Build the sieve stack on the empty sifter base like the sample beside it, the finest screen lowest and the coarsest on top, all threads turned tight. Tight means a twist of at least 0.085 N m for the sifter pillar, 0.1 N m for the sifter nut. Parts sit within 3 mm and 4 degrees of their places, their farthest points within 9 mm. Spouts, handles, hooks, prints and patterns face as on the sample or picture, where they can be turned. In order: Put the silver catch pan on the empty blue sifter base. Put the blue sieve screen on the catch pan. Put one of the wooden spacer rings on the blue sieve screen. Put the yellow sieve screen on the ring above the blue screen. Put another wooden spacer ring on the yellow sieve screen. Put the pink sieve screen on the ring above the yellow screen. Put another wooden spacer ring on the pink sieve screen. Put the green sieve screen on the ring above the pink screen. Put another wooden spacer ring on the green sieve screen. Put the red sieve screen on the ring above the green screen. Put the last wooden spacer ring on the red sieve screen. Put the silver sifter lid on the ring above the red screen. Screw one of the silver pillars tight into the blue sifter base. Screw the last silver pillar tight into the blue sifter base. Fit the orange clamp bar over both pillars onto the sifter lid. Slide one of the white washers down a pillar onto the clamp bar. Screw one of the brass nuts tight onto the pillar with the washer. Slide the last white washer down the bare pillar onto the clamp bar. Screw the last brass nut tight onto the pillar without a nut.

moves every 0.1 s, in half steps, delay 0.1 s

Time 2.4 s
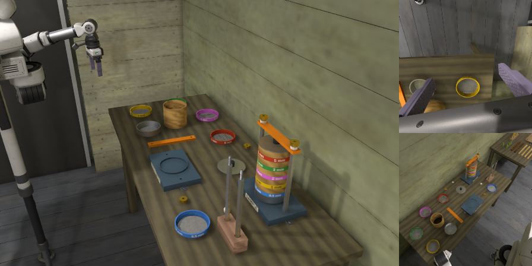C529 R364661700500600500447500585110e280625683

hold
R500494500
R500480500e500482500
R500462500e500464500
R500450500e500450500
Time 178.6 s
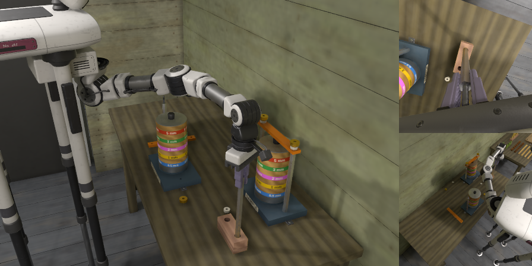C529 R532664470500600500438500422016e483611546

R498452500
R500458500
R500466500
R500480500
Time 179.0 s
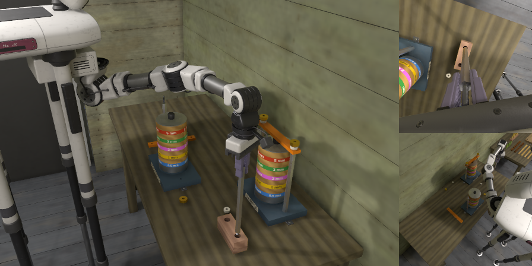C529 R532655470500600500438500422016e481607544

hold
hold
hold
R497484503500498500500
R493470512500494500500
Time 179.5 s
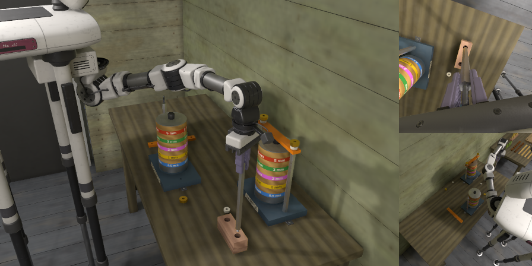C529 R532653470500600500438500422016e481606543

R476464538500484500500
R461476569500474500500
R448488592500466500500
R441498600500462502500
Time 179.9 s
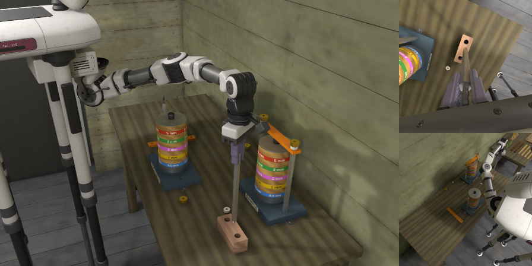C529 R528647476501600500446500416016e482601554

R438502603500462502500e502484631
R438504603500460502500e496498626
R440502604500460500500e489500622
R440502604500460500500e486514616
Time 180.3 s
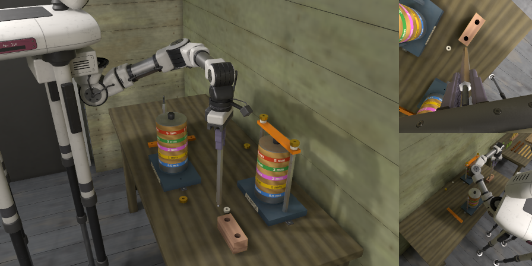C529 R515647496501600500470500405016e483598580

R438502605500460500500e479512612
R438504603500460502500
R440502602500460502500
R440504602500460502500
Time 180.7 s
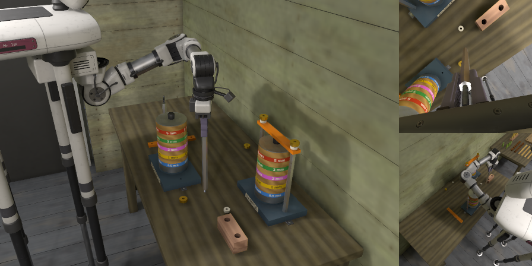C529 R503648517502600499497500400016e478599603

R438502605500460500500
R438504603500460500500e433500600
R440502602500460500500e440530596
R443506598500462502500e441540590
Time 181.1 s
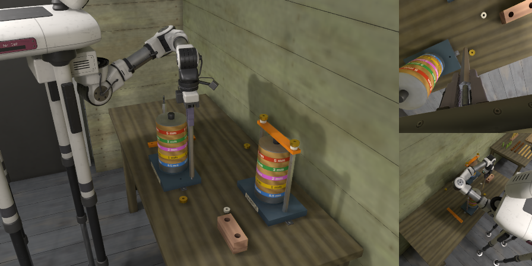C529 R490648537502600500524499403016e466596624

R455514578500468502500
R467524553500478500500
R484524526
R496520511500496500500
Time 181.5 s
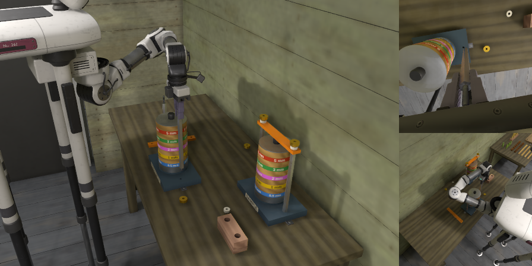C529 R481651552502600500545499410016e455602638

R500514502
R500512500
R500508498
hold
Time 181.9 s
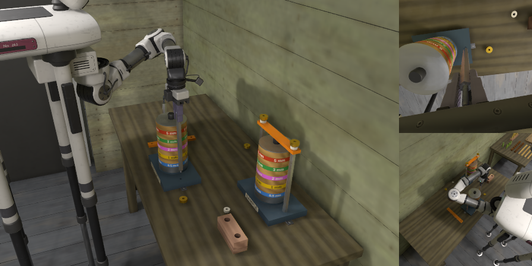C529 R480655554502600500546499411016e454603640

hold
hold
R498508500
R498516500
R499522502
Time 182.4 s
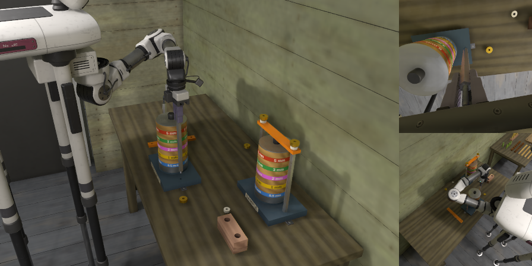C529 R480656554502600500546499411016e454604640

R499520502
R498518500
R500514500
R500510500
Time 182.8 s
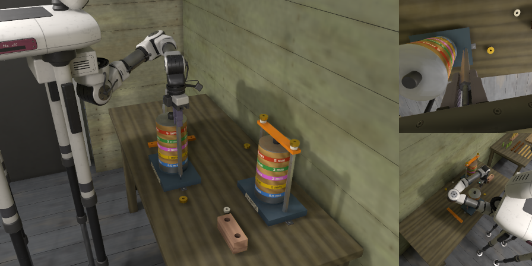C529 R480660554502600500546499411016e454606640

R500510500
R500512500
R500512500
R500510500
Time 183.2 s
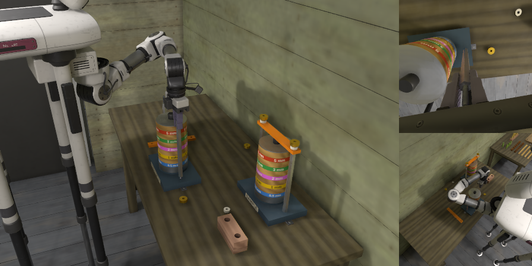C529 R480663554502600500546499411016e454606641

R500510500
hold
hold
hold
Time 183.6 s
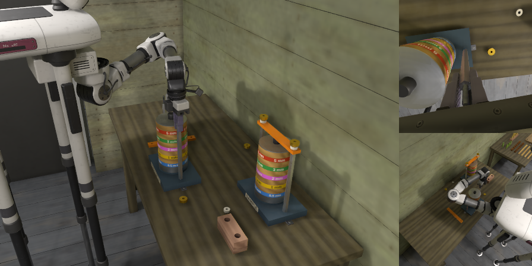C529 R480665554502600500546499411016e455607640

R498500500499500502500
R500498498497508505500
R500498498499544504500e511528502
R500498500499584502500
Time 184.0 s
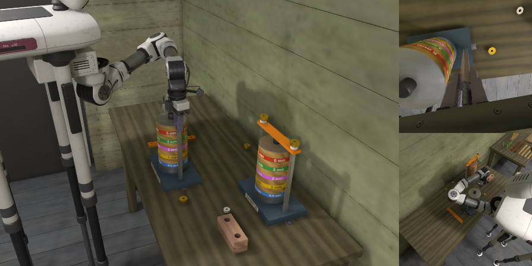C529 R480665554500600500542500409016e455608640

R500498500498608500500
R500498500498614500500
R500498500498614500500
R500498500498614500500
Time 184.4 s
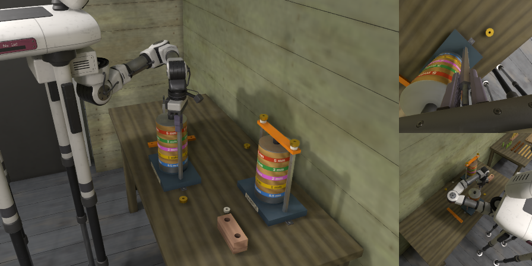C529 R480665554500600500471500404016e458615640

R500498498498614500500e503510497
R500498498498614500500
R500498500498614500500e500506500
R500498500498614500500e498494499
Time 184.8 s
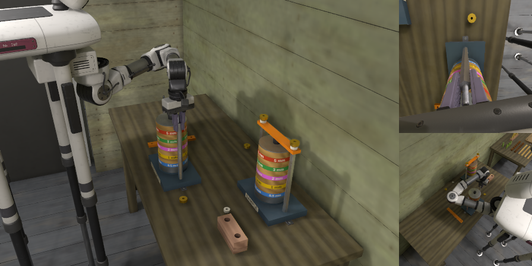C529 R480665554500600499412499453016e459619640

R500498498498614499500
R500498498498614499500e501508498
R500498498500616498500e500494498
R500498498500614498500
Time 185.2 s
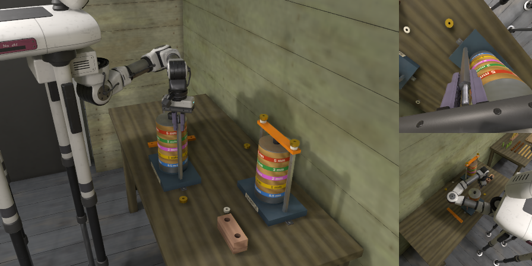C529 R480665554499600499405500530016e459620640

R500498500500614498500e498496500
R500498500500614498500e498496500
R500498500500614498500
R500498498500614498500e502504500
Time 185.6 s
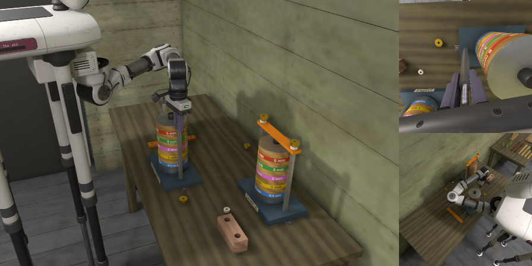C529 R480665554499600499454500589016e459619640

R500498498498616499500e498496500
R500498500498616499500
R500500500498614499500e495494503
R500500500498614499500
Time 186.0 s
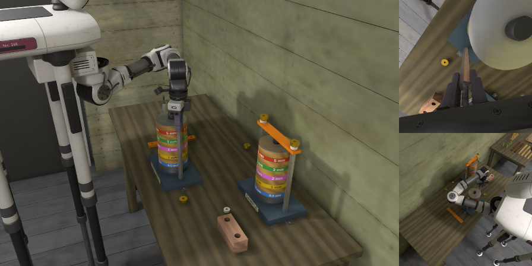C529 R480665554499600500532501595016e459620640

R500498500497614497500e499512502
R500498500498608499500
R500498500498570499500
hold
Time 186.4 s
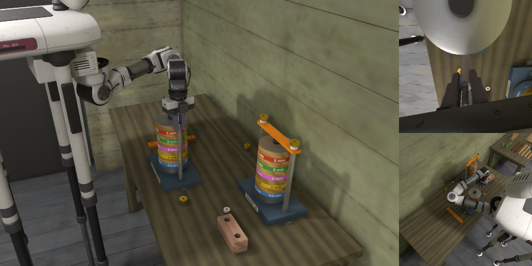C529 R480665554499600499588501548016e460622640

hold
R500498500498500500500
hold
hold
R500500500500500500510
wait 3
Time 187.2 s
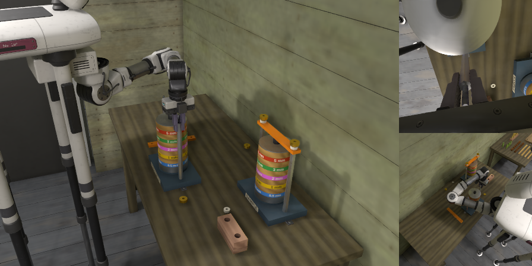C529 R480665554500600499590501543021e460623640

R500500500500476500500
R500500500500434500500
R500500500500400500500
R498500500500386500500
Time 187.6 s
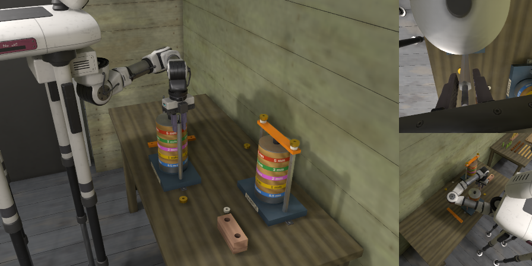C529 R480665554500600499580501559026e460621640

R498500500500384502500
R500500500499384502500
R502500500498384500500
R500500500500384500500
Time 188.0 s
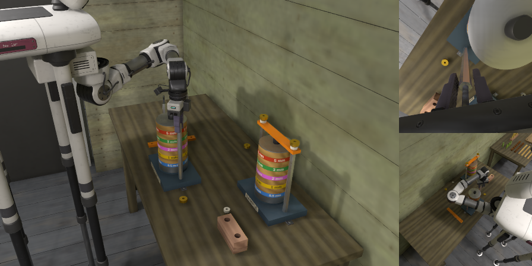C529 R480665554499600499514501599026e457614641

R500500498500384500500
R500500498500384502500
R500498500498384500500
R500498500500384500500e494486499
